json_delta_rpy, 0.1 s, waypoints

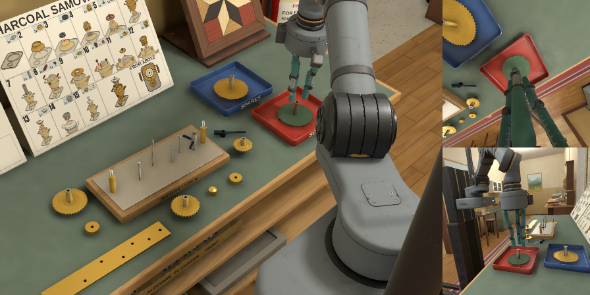R 538 -415 77, 2 -1 -100, 12 -99 1, 26. Base. Camera -181 618 1017, 50 -54 -67, -70 -71 5

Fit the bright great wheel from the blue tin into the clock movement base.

{"arm": {"position": {"x": 32.6, "y": 8.9, "z": 9.3}, "rotation": {"roll": 0.4, "pitch": 1.2, "yaw": 0.8}, "grip": 0.27}, "base": {"forward": 0.5, "left": 0.0, "turn_left": 0.0}}
